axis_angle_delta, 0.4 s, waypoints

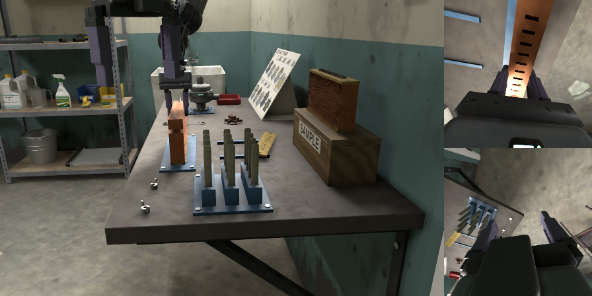R 464 2 315, 0 0 -100, 0 -100 0, 94. L 40 365 129, 1 0 -100, -64 -77 -1, 39. Base. Camera 903 -254 374, -69 64 -33, 68 73 -2

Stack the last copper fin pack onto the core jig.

right position: 0.0 0.0 0.0
left position: 0.0 0.0 -1.0; rotation: 0.09 1.00 0.01 1.0; gripper: 5.0
base: 0.0 0.0 0.0
